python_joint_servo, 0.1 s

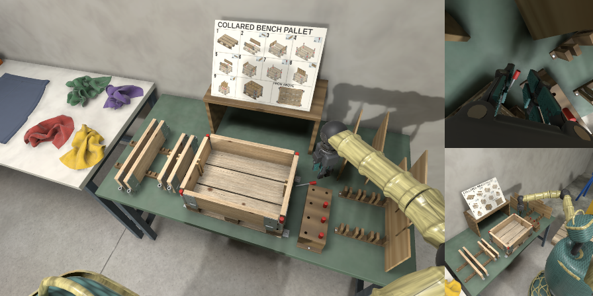R joints 121 54 51 96 -73 -76 96, 771 -395 100, 0 0 -100, -89 -46 0, 29. Torso joints 460. Base. Camera 139 -233 1062, 57 22 -79, 22 -97 -11
arm.servo_j([2.111, 0.943, 0.896, 1.675, -1.279, -1.332, 1.680])
arm.gripper.move(0.029)
torso.move(0.460)
base.move(0.000, 0.000, 0.000)

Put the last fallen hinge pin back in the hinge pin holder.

arm.servo_j([2.104, 0.940, 0.889, 1.682, -1.283, -1.318, 1.688])
